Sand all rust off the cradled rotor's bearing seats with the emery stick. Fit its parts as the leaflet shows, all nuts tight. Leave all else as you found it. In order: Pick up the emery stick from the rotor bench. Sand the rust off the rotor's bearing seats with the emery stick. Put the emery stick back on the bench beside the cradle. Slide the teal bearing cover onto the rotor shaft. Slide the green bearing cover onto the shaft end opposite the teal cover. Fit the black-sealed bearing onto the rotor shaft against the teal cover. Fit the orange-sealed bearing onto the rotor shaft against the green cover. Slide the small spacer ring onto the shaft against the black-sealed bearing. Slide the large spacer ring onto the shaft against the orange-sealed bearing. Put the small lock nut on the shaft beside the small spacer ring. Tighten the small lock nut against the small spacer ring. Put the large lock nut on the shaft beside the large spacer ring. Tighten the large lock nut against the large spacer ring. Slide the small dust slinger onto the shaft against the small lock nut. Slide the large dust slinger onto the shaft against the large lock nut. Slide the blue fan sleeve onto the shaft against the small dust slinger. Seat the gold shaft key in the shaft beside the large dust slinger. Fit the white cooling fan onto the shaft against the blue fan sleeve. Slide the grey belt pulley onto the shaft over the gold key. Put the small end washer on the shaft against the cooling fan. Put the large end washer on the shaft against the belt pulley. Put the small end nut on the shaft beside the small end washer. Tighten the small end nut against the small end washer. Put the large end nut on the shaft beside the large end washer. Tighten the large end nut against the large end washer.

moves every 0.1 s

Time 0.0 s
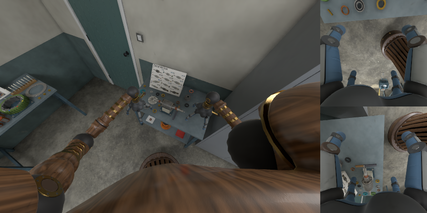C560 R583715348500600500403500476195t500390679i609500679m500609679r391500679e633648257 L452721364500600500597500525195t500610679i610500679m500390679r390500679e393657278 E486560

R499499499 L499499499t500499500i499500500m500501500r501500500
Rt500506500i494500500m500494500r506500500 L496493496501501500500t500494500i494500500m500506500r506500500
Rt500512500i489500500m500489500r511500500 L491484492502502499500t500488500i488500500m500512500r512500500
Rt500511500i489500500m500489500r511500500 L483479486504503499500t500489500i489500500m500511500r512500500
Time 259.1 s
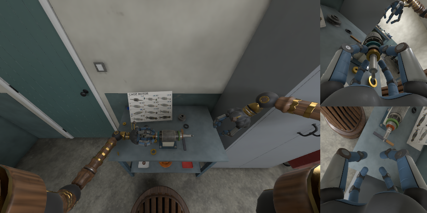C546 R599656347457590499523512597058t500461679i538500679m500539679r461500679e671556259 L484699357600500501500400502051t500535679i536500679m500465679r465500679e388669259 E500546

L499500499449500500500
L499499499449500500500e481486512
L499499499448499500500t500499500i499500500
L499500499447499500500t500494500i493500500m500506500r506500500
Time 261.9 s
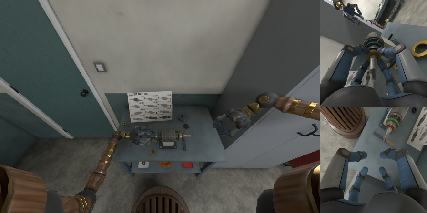C546 R599656347457590499523512597058t500461679i538500679m500539679r461500679e670556259 L484699357600500501501540408036t500528677i527499677m500472677r472500677e408678254 E500546

L498500498549500500500e509503499
L498500498549500500500
L499500498548500500500e521505500
L499500499547500501500e534507500
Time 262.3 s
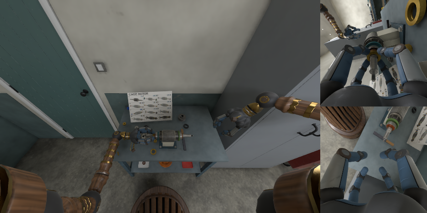C546 R599656347457590499523512597058t500461679i538500679m500539679r461500679e670556259 L484699357600499501501591459036t500528677i527499677m500472677r472500677e415680254 E500546

L498500499545500501500t500491496i486501493m500514493r513501494
L498500498529500500500t500497499i494501498m500505498r505500498
Lt500501500i501500500m500499500r499500500
L498500499499500500500t500501500
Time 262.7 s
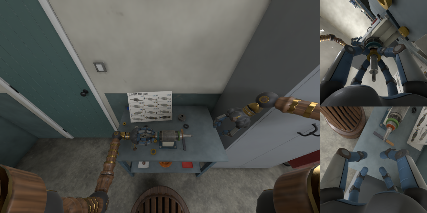C546 R599656348457590499523512597058t500461679i538500679m500539679r461500679e670556260 L484699357600500501500600502038t500529678i528499677m499471677r470500678e422681254 E500546

L498499499494500500500t500502500i502500500m500499500r499500500
L499499499480500500500t500502500i502500500m500499500r498500500
L499499499463500500500t500502500m500498500
L500499498455500500500m500498499e489498501
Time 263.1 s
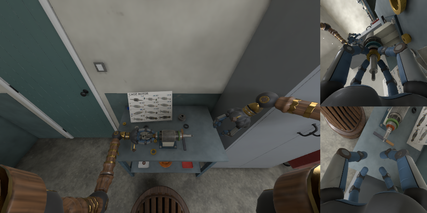C546 R599656348457590499523512597058t500461679i538500679m500539679r461500679e670556260 L484699357600500501500596471043t500531678i531499678m500469678r468499678e422681254 E500546

L500499498454500500500m500499499r500500499e484497501
L498500498453500500500t500502500i502501500m500499500r499500500
L499500498453500499500t500503501i503501501m500498502r498500501e491498502
L499499499457500499500i503501501m500497502
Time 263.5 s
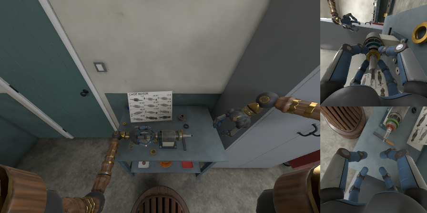C546 R599656347457590499523512597058t500461679i538500679m500539679r461500679e670556260 L484699357600500501501554416047t500533678i532500678m500467678r467499677e417680253 E500546

L499499499474500500500i503500501m500498501r498500501
L500499499491500500500t500501500r498500500
Lt500501500m500499500r498500500
L499500498i501500500
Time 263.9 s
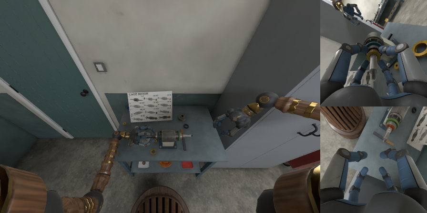C546 R599656347457590499523512597058t500461679i538500679m500539679r461500679e670556259 L484699357600500501501532405050t500535679i535500679m500465679r465499678e416680254 E500546

Lr499501501
L499499499497500500500e494499501
L499499499480500500500e486496502
L499499498461500500500
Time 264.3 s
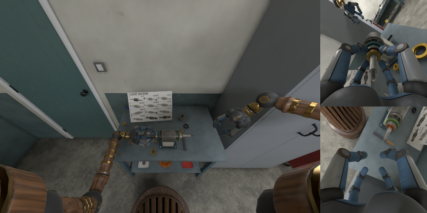C546 R599656347457590499523512597058t500461679i538500679m500539679r461500679e670556259 L484699357600500501501519402051t500535679i535500679m500465679r464500679e413679254 E500546

L499500498453500500500e487496502
L499499499452500500500
L499500499451500500500
L499499499451499500500e488496502
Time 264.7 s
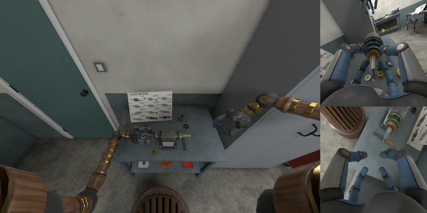C546 R599656347457590499523512597058t500461679i538500679m500539679r461500679e671556260 L484699357600500500501449414051t500535679i535500679m500465679r464500679e408678254 E500546

L498499499452499500500
L498499498452499500500
L499500498451500499500e486495504
L499500499451500499500
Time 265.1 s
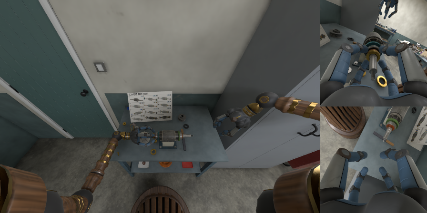C546 R599656348457590499523512597058t500461679i538500679m500539679r461500679e670556260 L484699357600500501500404472051t500535679i535500679m500465679r464500679e402676255 E500546

L499500499452500500500
L499499499452500500500
L499499499452499500500e483492505
L499499499451499500500
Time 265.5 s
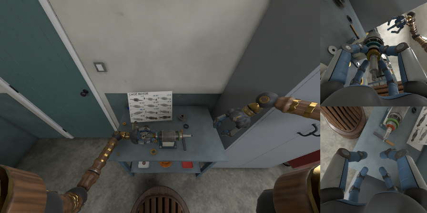C546 R599656347457590499523512597058t500461679i538500679m500539679r461500679e670556259 L484699357600500501500410544051t500535679i535500679m500465679r464500679e396673257 E500546

L498499499450500500500t500499500m500501500r502500500
L499500499449500500500t500494500i494500500m500507500r507500500
L499500499449500500500t500489500i489500500m500511500r512500500e481489509
L499499499463500500500t500497499i495500498m500504498r505500498
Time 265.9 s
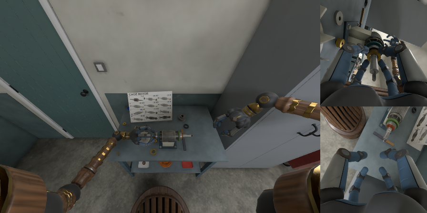C546 R599656347457590499523512597058t500461679i538500679m500539679r461500679e671556259 L484699357600500501499458591044t500532679i533500679m500468679r468500679e388669260 E500546

L499499498485500500500t500494497i490500495m500510495r511500495
Lt500488493i483500491m500517490r518500490
L498500499503500500500t500486493i480500491m500519491r520500490
L498500499517500500500i481500491
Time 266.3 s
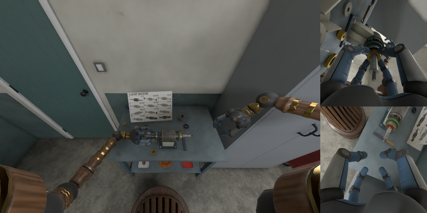C546 R599656347457590499523512597058t500461679i538500679m500539679r461500679e670556259 L485699357600500501499479598036t500529678i528500677m500473677r472501678e386668260 E500546

L498500499535500500500i482500491m500517492
L498499499546500500500r519499490
L498499499549500500500m502517492e516509495
L498499499549500500500
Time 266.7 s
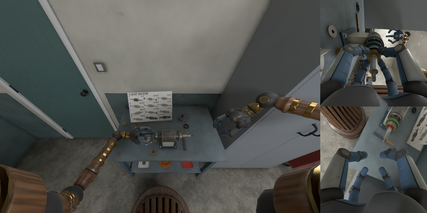C546 R599656347457590499523512597058t500461679i538500679m500539679r461500679e670556259 L485699357600500501500426567036t500529678i528499677m499473677r472501678e393672257 E500546

L498499499549500500500
L498499499549500499500
L498499498549500499500e514505499
L498499498543500500500i482502491
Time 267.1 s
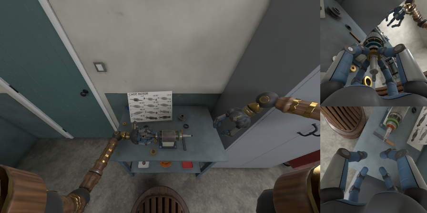C546 R599656347457590499523512597058t500461679i538500679m500539679r461500679e670556259 L484699357600500501500400499036t500529678i528499678m499473677r472501678e400675255 E500546

L498499498534500500500
L498499498529501500500
L498499498528501500500
L498499498527500500500
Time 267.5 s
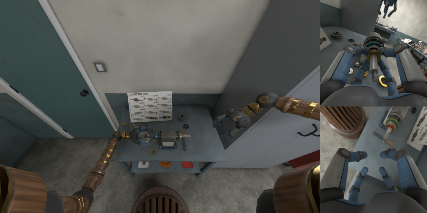C546 R599656347457590499523512597058t500461679i538500679m500539679r461500679e670556259 L485699357600500501501412453036t500529678i528500678m500473678r472501678e405677254 E500546

L498499498527500500500
L498499498527501500500
L498499498527501499500e503501503
L498499498528500499500i482505491m503517491r518497491
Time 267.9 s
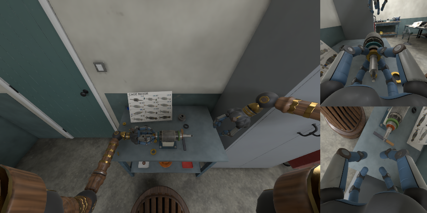C546 R599656347457590499523512597058t500461679i538500679m500539679r461500679e670556259 L484699357600500501501438422036t500528677i528497678m497473678r473503678e408678254 E500546

L498499498528500500500i483504491r517496491
L498499498520500500500t500494497i492504496m503508496r508497496
L498499498509501500500t500501500i500501500m501500500r500499500
L498499498501501500500i501501500m502499500r499499500
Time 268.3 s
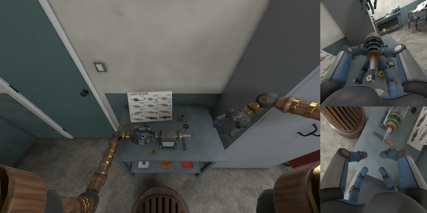C546 R599656347457590499523512597058t500461679i538500679m500539679r461500679e670556259 L484699357600500501501462407037t500529678i529496678m495472678r472504678e410679254 E500546

L498499499498500500500t500502500i502501500m502499500r498499500
L499499499498500500500t500502500i502501500m502499500r498499500
Lt500503500i503501500m501497500r497499500
hold
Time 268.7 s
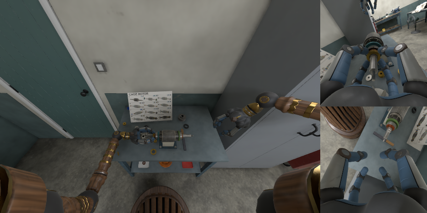C546 R599656347457590499523512597058t500461679i538500679m500539679r461500679e670556259 L484699357600500501501460408042t500532678i531497678m497469678r470503678e410678254 E500546

Lr497500500
Lt500502500i502502500m501497500r497499500
Lt500502501i502502501m502497501r497498501
Lt500502501i502502501
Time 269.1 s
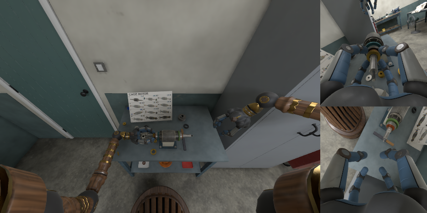C546 R599656347457590499523512597058t500461679i538500679m500539679r461500679e670556259 L484699357600500501501460408048t500534678i534498678m498466678r466502678e410678254 E500546

hold
Li500501500m501500500r500499500
Lt500494500i494501500m501506500r506499500
Lt500489500i489501500m501511500r511499500
Lt500497499i495500498m500505498r505500498
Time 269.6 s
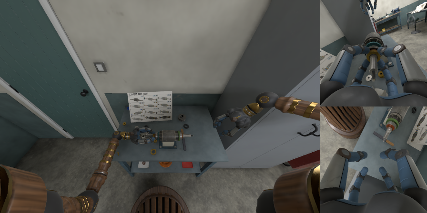C546 R599656347457590499523512597058t500461679i538500679m500539679r461500679e670556259 L484699357600500501501460408039t500529679i529500680m500470680r471500680e410678254 E500546

Lt500493497i488500495m500512495r512500495
Lt500488493i481500490m500519490r518500490
Lt500486493i479500489m500521489r521500489
L498500498505500500500
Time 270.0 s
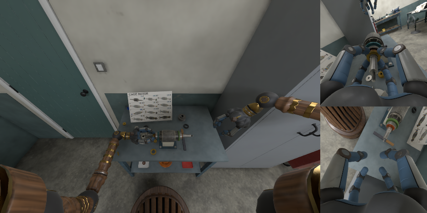C546 R599656347457590499523512597058t500461679i538500679m500539679r461500679e670556259 L485699357600500501501461408036t500528678i528500678m500472678r472500678e410678254 E500546

L498500498513500500500
L499500498518500500500i480501490m501520490r519499490e501500501
L499500498519500500500i480503490m503520490r520497490
L498500499520500500500i480506490m506520490r520495490
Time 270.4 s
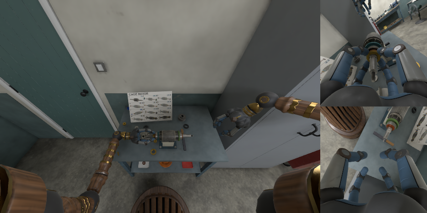C546 R599656347457590499523512597058t500461679i538500679m500539679r461500679e670556259 L485699357600500501501485401036t500528678i528495678m495472678r473505677e411679254 E500546

L498499499520500500500i480508490r519493491
L498499498515500500500i480510490m509520490r518491491
Lt500488494i480508490m507519490r518492491
L498499498502500500500t500495497i490504496m504509496r509496496
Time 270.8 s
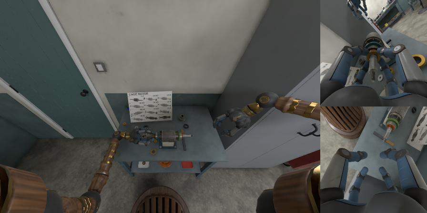C546 R599656347457590499523512597058t500461679i538500679m500539679r461500679e670556259 L485699357600500501501500400036t500527677i528494678m494472678r473506677e413679253 E500546

L498499499499500500500t500501500i500501500m501500500r500499500
L498499499498500500500i501501500m501499500r499499500
Lt500502500i501501500m501498500r498499500
Lt500502500i502501500m501498500r498499500
Lt500503500i503501500m501497500r497499500
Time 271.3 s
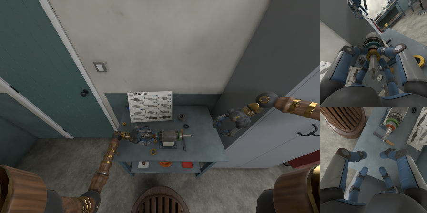C546 R599656347457590499523512597058t500461679i538500679m500539679r461500679e670556260 L484699357600500501501498400041t500530678i531494679m494470678r471506678e413679254 E500546

Lr497500500
Lt500502500i503501500m502497500r497498500
Lt500502500i502503500m503497500r497497500
Lt500503501i502504500m504498501r497496501
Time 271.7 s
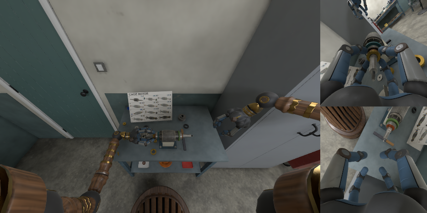C546 R599656347457590499523512597058t500461679i538500679m500539679r461500679e670556260 L484699357600500501501498400046t500533678i534495679m496467678r467505678e413679254 E500546

Lm503498501r498497501
Li501502500
Lm501499500r499499500
R493504498501501499500 Lt500504500i504501500m501496500r496499500
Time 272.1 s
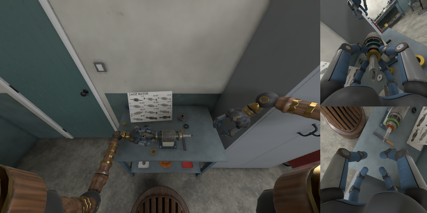C546 R599656347457590499523512597058t500461679i538500679m500539679r461500679e670556260 L484699357600500501501498400051t500535679i535499679m499464679r465501679e413679254 E500546

R483511497500503499500e499500509
R471520496500505499500e497501519 L497499498
R462527496500506498500 L493499499m500499500
R458531494500507497500 L482500499
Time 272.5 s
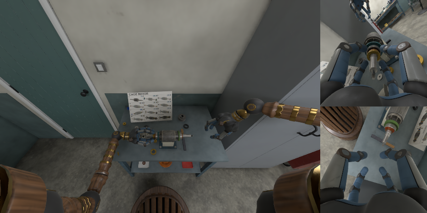C546 R588665347459591502529511595058t500461679i538500679m500539679r461500679e669557267 L483699357600500501501498400058t500539679i539500679m500461679r461500679e412679254 E500546

R456532493500507497500 L469500499e482495503
R455530493501507497500 L461499499e477493503
R455529491500508498500 L458499498m500501500r501500500e477493504
R455527489499509498500 L462497498500500501500t500495500i495500500m500505500r505500500
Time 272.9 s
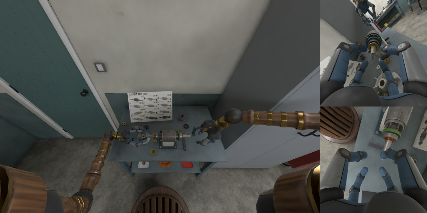C546 R569679344463593505540511591058t500461679i538500679m500539679r461500679e665562283 L468699357600500501501498400058t500539679i539500679m500461679r461500679e404677254 E500546

R455526488499509498500 L469493499499500504500
R454524487499509497500 L472486500497500509500
R454523484499509497500 L469478500496500513500t500496499i494500498m500507498r507500498
R453521484498509498500 L468474500496499515500t500500501i499500500m500501500r501500500e465484496
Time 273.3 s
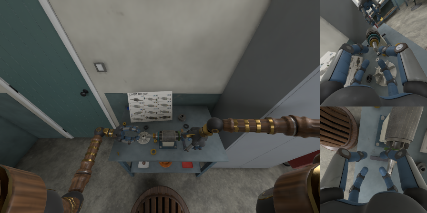C546 R547692337468594508554511583058t500461679i538500679m500539679r461500679e659579296 L453692357599516502503494400045t500533678i532500678m500468678r468500678e395673252 E500546

R452520483498510498500 L470473500496498516500t500500501
R451519484497510497500e468552532 L471474499496498516500
R450517486497510496500e460549536 L472474497496498516500
R449514489497510495500e453545538 L471475496496497516500t500500499
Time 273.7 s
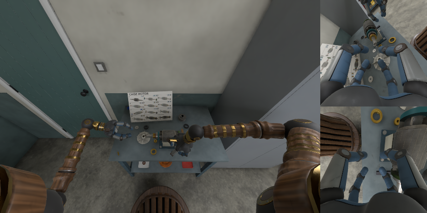C546 R526700331474596508566512574058t500461679i538500679m500539679r461500679e646602310 L440682356591540503508488401047t500534679i533500679m500467679r467500679e380665251 E500546

R448511491497510494500e446542539 L470476495496497516500
R447509493496509494500e440535540 L469476493496498516500
R446507496496509493500e434531538 L468477490496498516500
R446504499496509492500e430525536 L468477489497498516500
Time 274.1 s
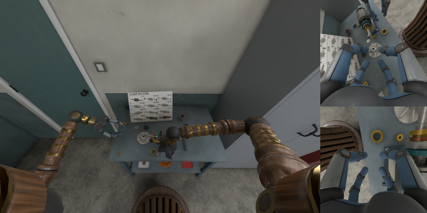C546 R503704329485599504577509563058t500461679i538500679m500539679r461500679e621618326 L426673353578562503516485402047t500534679i533500679m500467679r467500679e366654249 E500546

R446503501496508492500e427520532 L467477489498498516500
R447505502496508492500e428516526 L468477488497498516500
R450508501497508492500e431513519 L470478488497498517500
R464510501498506494500e448510510 L471478489497498517500
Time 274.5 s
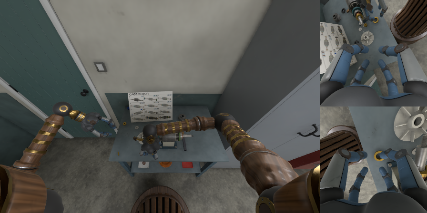C546 R484707329497600500585503553058t500461679i538500679m500539679r461500679e589626337 L413665349563578503522485404047t500534678i533500679m500467679r467500679e354641248 E500546

R482510500e473507503 L471477490497498517500
R495507500501501500500e491504500 L476479491498499514500
R501503499e498502500 L483484492499499511500
L490490495499500507500
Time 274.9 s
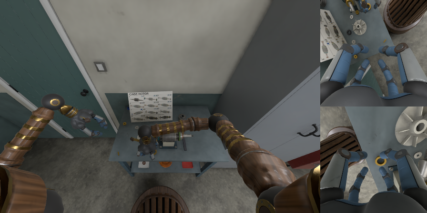C546 R479710329500600499586500551058t500461679i538500679m500539679r461500679e582628338 L402657345545589502528488405047t500534678i533500679m500467679r467500679e345628249 E500546

L496496498499500503500
hold
L501500499
hold
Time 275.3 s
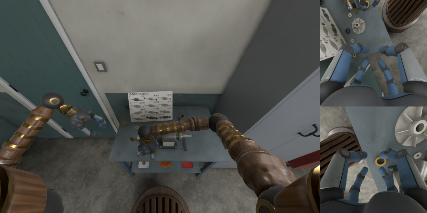C546 R479710329500600499586500551058t500461679i538500679m500539679r461500679e582628338 L400656345542591501528488405047t500534678i533500679m500467679r467500679e344626249 E500546

hold
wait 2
R501500500 L502499499
R502500500 L503499499
L503499498
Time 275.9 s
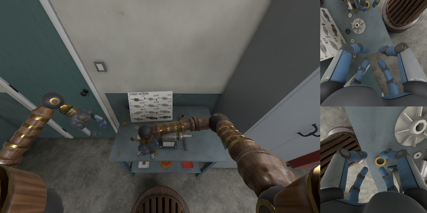C546 R479710330500600499586500551058t500461679i538500679m500539679r461500679e582628338 L401656345542591501528488405047t500534678i533500679m500467679r467500679e344626249 E500546

R502499499
hold
L501499499
R501503499
R501513499
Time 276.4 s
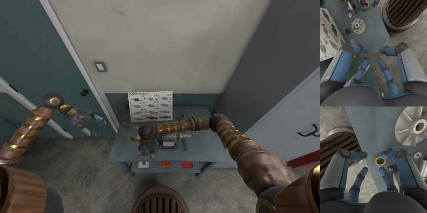C546 R479710330500600499586500551058t500461679i538500679m500539679r461500679e583628338 L401656345542591501528488405047t500534678i533500679m500467679r467500679e344627249 E500546

R501521498
R501523498e498508495
R502521498e498506496
R501514499e498504497
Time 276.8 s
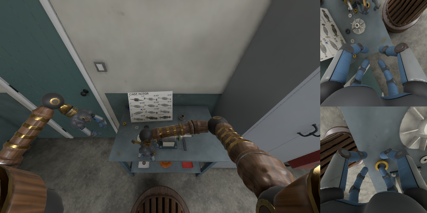C546 R479720329500600499586500551058t500461679i538500679m500539679r461500679e582632336 L401656345542591501528488405047t500534678i533500679m500467679r467500679e344627249 E500546

R500507497
R499502493
R497500490
R496499489
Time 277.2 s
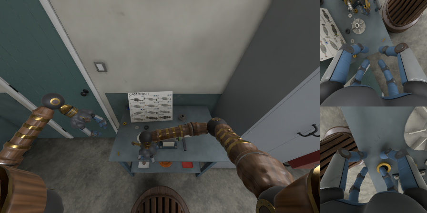C546 R479722328500600499586500551058t500461679i538500679m501539679r461500679e581633335 L401657345542591501528488405047t500534678i533500679m500467679r467500679e344627249 E500546

R496499488m499500500
R497499488
R498499490
R499498494
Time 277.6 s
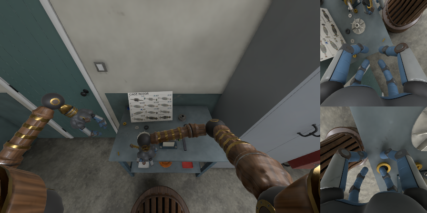C546 R477722323500600499586500551058t500461679i538500679m500539679r461500679e579635334 L401657345542591501528488405047t500534678i533500679m500467679r467500679e344627249 E500546

R500494498e498496504
R501488500e499493505
R503486501e502494504
R508490504e507495502
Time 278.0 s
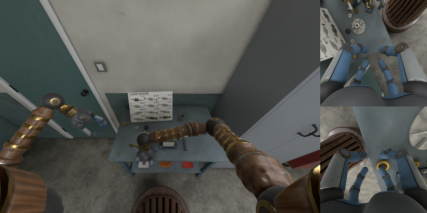C546 R477718323500600500586500551058t500461679i538500679m500539679r461500679e580633335 L401657345542591501528488405047t500534678i533500679m500467679r467500679e344627249 E500546

R513494507e512495501
R515496509e513494501
R516496509e513494501
R515496509e513494501
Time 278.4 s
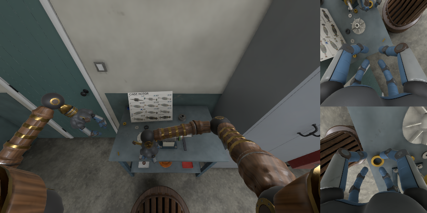C546 R482716326500600500586500551058t500461679i538500679m500539679r461500679e586631336 L401656345542591501528488405047t500534678i533500679m500467679r467500679e344627249 E500546

R512496507e510495500
R507497503
hold
hold
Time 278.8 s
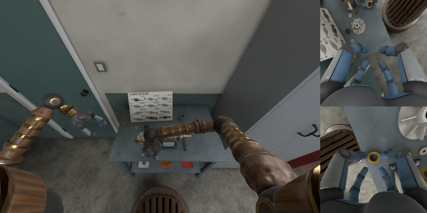C546 R486715329500600499586501551058t500461679i538500679m500539679r461500679e589629335 L401657345542591501528488405047t500534678i533500679m500467679r467500679e344627249 E500546

hold
hold
R501513500501500500500
R501524500
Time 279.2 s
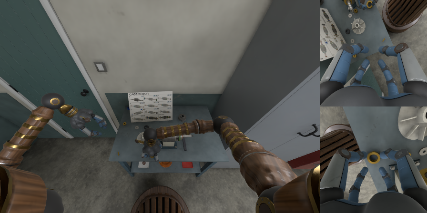C546 R486717329500600500586500551058t500461679i538500679m500539679r461500679e588630335 L401657345542591501528488405047t500534678i533500679m500467679r467500679e344627249 E500546

R501520499e497507497
R501509498e498502500
R501503499e499500500
hold
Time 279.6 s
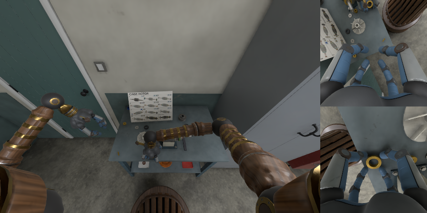C546 R486723329500600500586500551058t500461679i538500679m500539679r461500679e588632334 L401656345542591501528488405047t500534678i533500679m500467679r467500679e344627249 E500546

hold
Rt500502500i497500500m500497500r503500500
Rt500508500i491500500m500491500r508500500
Rt500511500i489500500m500488500r512500500
